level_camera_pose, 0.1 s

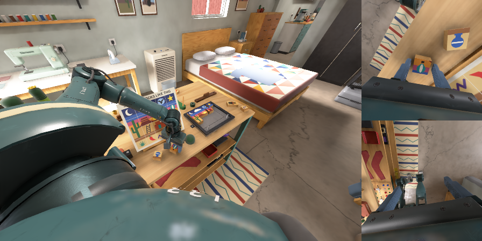R 375 247 33, 0 100 0, 77 0 -64, 110. L -33 541 357, 0 100 -1, -88 1 47, 54. Base. Head 39 44. Camera 566, 0 69 72, 100 0 0
R594562258500600500577500436110 L492635339500600499412501547054 B500500500 E500500

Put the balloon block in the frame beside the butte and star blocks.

L492635339500600499412501547030
